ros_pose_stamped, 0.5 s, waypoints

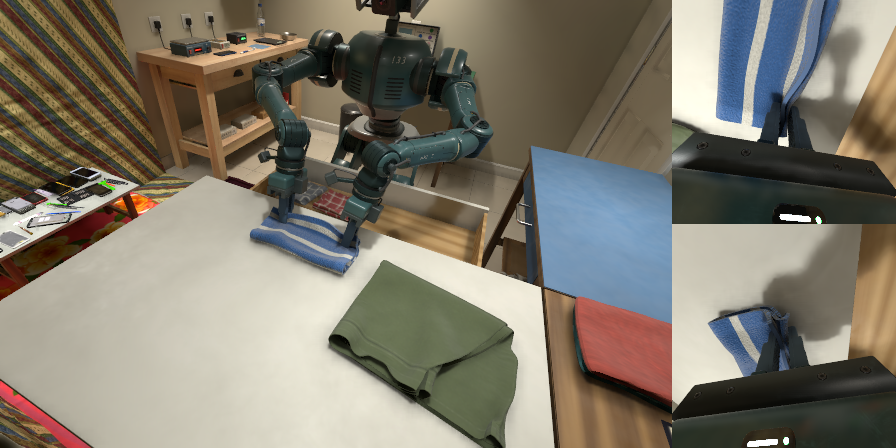R 625 -49 780, 22 1 -98, -98 1 -22, 13. L 637 126 782, 20 -16 -97, -98 4 -21, 13. Base. Camera 1177 286 1275, -74 -26 -62, -39 92 7
right_pose: {position: {x: 0.6246, y: -0.0492, z: 0.7801}, orientation: {x: -0.701, y: 0.705, z: -0.073, w: 0.081}}
right_gripper: {position: 0.0132}
left_pose: {position: {x: 0.6373, y: 0.1262, z: 0.7823}, orientation: {x: -0.680, y: 0.722, z: -0.129, w: 0.018}}
left_gripper: {position: 0.0128}
base: {forward: 0.0000, left: 0.0000, turn_left: 0.000}

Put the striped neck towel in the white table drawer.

right_pose: {position: {x: 0.6140, y: -0.0726, z: 0.7931}, orientation: {x: -0.700, y: 0.705, z: -0.080, w: 0.081}}
right_gripper: {position: 0.0091}
left_pose: {position: {x: 0.6249, y: 0.1048, z: 0.7948}, orientation: {x: -0.681, y: 0.719, z: -0.135, w: 0.025}}
left_gripper: {position: 0.0089}
base: {forward: -0.0001, left: -0.0001, turn_left: 0.000}
